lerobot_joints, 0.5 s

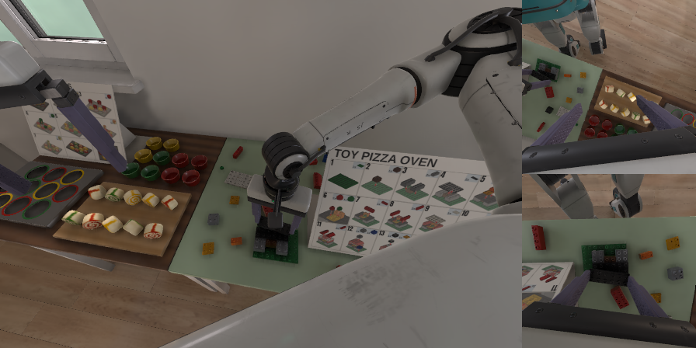R joints 105 36 -119 129 -93 67 -51, 324 -133 74, 0 0 -100, 62 78 0, 89. L joints 118 44 -92 102 -66 103 -120, 418 201 317, 0 0 -100, 0 100 0, 128. Torso joints 307. Base. Head -20 50. Camera 142 -26 532, 61 -22 -77, -34 -94 0
{"right_j1.pos": 105.3, "right_j2.pos": 35.7, "right_j3.pos": -119.0, "right_j4.pos": 128.7, "right_j5.pos": -92.7, "right_j6.pos": 67.0, "right_j7.pos": -50.9, "right_grip.pos": 69, "left_j1.pos": 118.2, "left_j2.pos": 44.5, "left_j3.pos": -92.1, "left_j4.pos": 102.3, "left_j5.pos": -66.2, "left_j6.pos": 102.6, "left_j7.pos": -119.7, "left_grip.pos": 100, "t1.pos": 307.4, "forward.pos": 0.0, "left.pos": 0.0, "turn_left.pos": 0.0, "pan.pos": -19.9, "tilt.pos": 49.9}

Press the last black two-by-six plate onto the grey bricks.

{"right_j1.pos": 103.4, "right_j2.pos": 30.4, "right_j3.pos": -118.8, "right_j4.pos": 133.1, "right_j5.pos": -96.3, "right_j6.pos": 66.3, "right_j7.pos": -51.3, "right_grip.pos": 60, "left_j1.pos": 118.2, "left_j2.pos": 44.5, "left_j3.pos": -92.2, "left_j4.pos": 102.4, "left_j5.pos": -66.2, "left_j6.pos": 102.6, "left_j7.pos": -119.7, "left_grip.pos": 100, "t1.pos": 307.8, "forward.pos": -0.2, "left.pos": 0.0, "turn_left.pos": 0.0, "pan.pos": -19.9, "tilt.pos": 49.9}
